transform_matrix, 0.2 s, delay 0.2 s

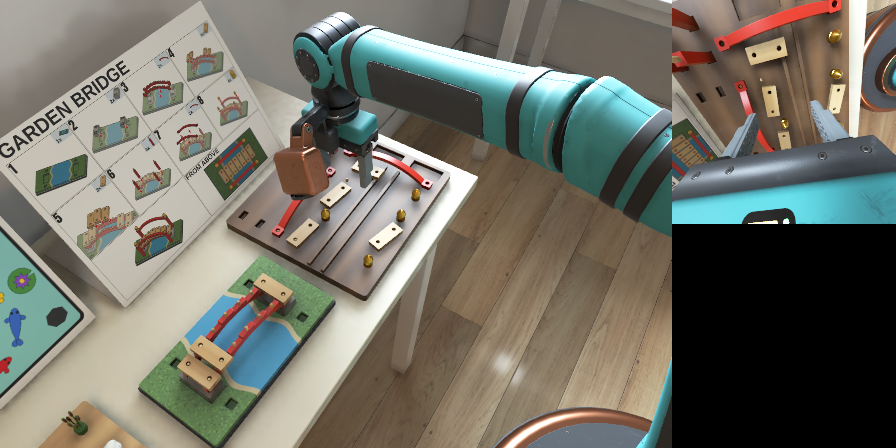R 652 -308 92, -10 2 -99, -96 24 10, 72. Camera 427 311 786, 22 -58 -79, -94 -35 -1
matrix: -0.242 -0.965 -0.102 0.652 -0.970 0.241 0.023 -0.308 0.003 0.105 -0.994 0.092; gripper: 0.072

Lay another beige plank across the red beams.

matrix: -0.241 -0.960 -0.140 0.640 -0.970 0.241 0.022 -0.380 0.013 0.141 -0.990 0.072
